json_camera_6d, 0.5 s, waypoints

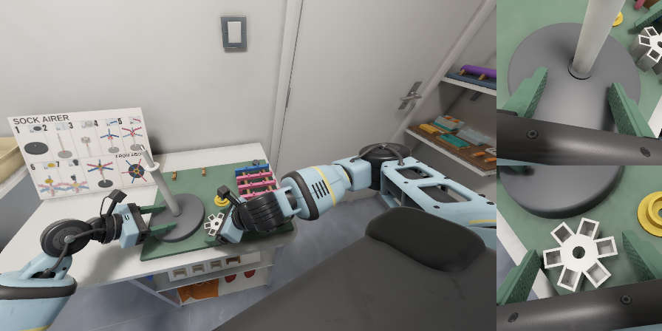R -96 182 511, -64 39 66, 32 -65 69, 94. L -254 158 512, 60 5 80, 67 50 -54, 70. Base. Head -26 43. Camera 523, 0 -73 -68
{"right": {"position": [-0.096, 0.182, 0.511], "rotation": [-0.696, -0.655, -0.296, 0.317, -0.649, 0.691], "gripper": 0.094}, "left": {"position": [-0.254, 0.158, 0.512], "rotation": [0.426, -0.864, -0.270, 0.674, 0.502, -0.543], "gripper": 0.070}, "base": [0.000, 0.000, 0.000], "head": [-0.446, 0.746]}

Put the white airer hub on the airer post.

{"right": {"position": [-0.096, 0.183, 0.512], "rotation": [-0.691, -0.659, -0.296, 0.318, -0.646, 0.694], "gripper": 0.062}, "left": {"position": [-0.254, 0.162, 0.515], "rotation": [0.431, -0.864, -0.261, 0.674, 0.501, -0.543], "gripper": 0.070}, "base": [0.000, 0.000, 0.000], "head": [-0.437, 0.746]}
